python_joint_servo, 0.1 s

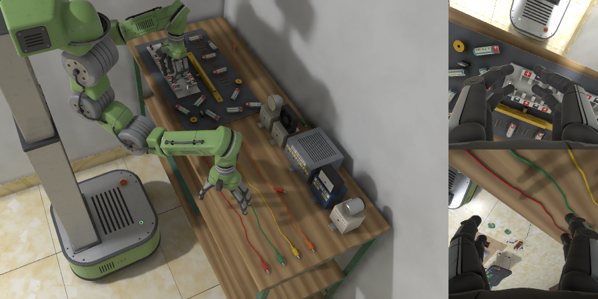R joints 51 -10 57 73 113 152 114, 332 -540 91, 1 -11 -99, 63 -77 9, 126, tips 18 -74 147, 18 74 147, -18 74 147, -18 -74 147. L joints -21 -29 93 47 121 156 67, 406 34 114, -13 -9 -99, -33 94 -4, 29, tips 18 23 146, 18 -22 146, -18 -22 146, -18 23 147. Torso joints 741. Base. Camera -49 -1109 1206, 33 52 -78, 88 -47 6
right.servo_j([0.899, -0.183, 0.997, 1.273, 1.967, 2.645, 1.992])
right.gripper.move(0.126)
right.move_thumb(0.018, -0.074, 0.147)
right.move_index(0.018, 0.074, 0.147)
right.move_middle(-0.018, 0.074, 0.147)
right.move_ring(-0.018, -0.074, 0.147)
left.servo_j([-0.372, -0.499, 1.617, 0.815, 2.119, 2.723, 1.164])
left.gripper.move(0.029)
left.move_thumb(0.018, 0.023, 0.146)
left.move_index(0.018, -0.022, 0.146)
left.move_middle(-0.018, -0.022, 0.146)
left.move_ring(-0.018, 0.023, 0.147)
torso.move(0.741)
base.move(0.000, 0.000, 0.000)

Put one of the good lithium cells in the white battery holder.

right.servo_j([0.901, -0.185, 1.000, 1.273, 1.966, 2.647, 1.989])
left.servo_j([-0.417, -0.267, 1.651, 0.444, 2.101, 2.697, 0.758])
left.gripper.move(0.030)
left.move_index(0.018, -0.023, 0.147)
left.move_middle(-0.018, -0.023, 0.147)
